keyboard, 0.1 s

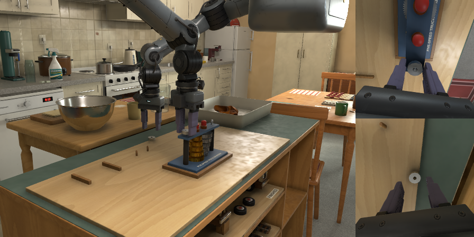R -102 352 1256, 0 100 0, -94 0 35, 48. L 30 280 961, 0 100 -1, 75 -1 -66, 37. Base. Camera 425, 0 25 97, 100 -1 0

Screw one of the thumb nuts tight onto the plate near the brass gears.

L> s1 q12
